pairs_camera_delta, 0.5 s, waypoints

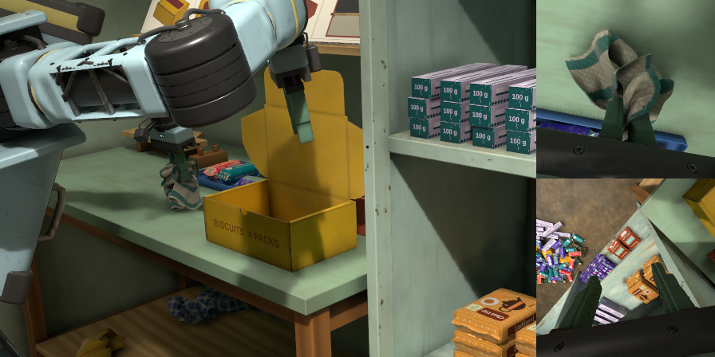R 49 -70 1141, 23 94 26, -9 -24 97, 60. L -193 -5 1792, 20 91 36, -65 -15 75, 7. Base. Camera 521, -6 -96 -26

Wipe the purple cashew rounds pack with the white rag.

R: position x=+0 y=+0 z=+0 | L: position x=+87 y=-50 z=+9 rotation rx=+3.5 ry=-2.6 rz=-4.7 grip=-5 | base forward=+0 left=+0 turn_left=+0.0
